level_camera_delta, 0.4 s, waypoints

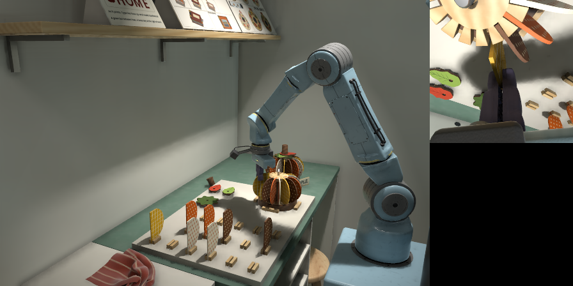R 156 450 1224, 0 100 1, 31 1 -95, 2. Base. Camera 581, 0 26 97, 100 0 0

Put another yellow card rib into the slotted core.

R506500502499499499499 B500501500
